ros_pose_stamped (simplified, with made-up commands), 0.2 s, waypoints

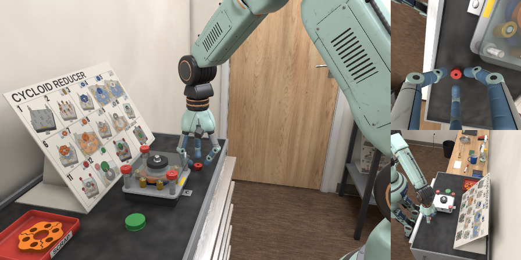R 395 -297 993, -1 0 -100, 97 -25 -1, 38, tips 0 -27 147, 23 13 146, -24 14 146. Base. Camera 222 431 1380, 22 -90 -37, -97 -24 0
pose: {position: {x: 0.3950, y: -0.2972, z: 0.9927}, orientation: {x: -0.791, y: -0.612, z: 0.004, w: 0.005}}
gripper: {position: 0.0382}
thumb: {thumb_x: 0.0000, thumb_y: -0.0275, thumb_z: 0.1468}
index: {index_x: 0.0230, index_y: 0.0131, index_z: 0.1462}
middle: {middle_x: -0.0237, middle_y: 0.0137, middle_z: 0.1465}
base: {forward: 0.0000, left: 0.0000, turn_left: 0.000}

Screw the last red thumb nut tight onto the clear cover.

pose: {position: {x: 0.3951, y: -0.2973, z: 0.9786}, orientation: {x: -0.790, y: -0.613, z: 0.004, w: 0.005}}
gripper: {position: 0.0384}
thumb: {thumb_x: 0.0000, thumb_y: -0.0278, thumb_z: 0.1464}
index: {index_x: 0.0231, index_y: 0.0131, index_z: 0.1462}
middle: {middle_x: -0.0240, middle_y: 0.0138, middle_z: 0.1462}
base: {forward: 0.0001, left: 0.0000, turn_left: 0.000}
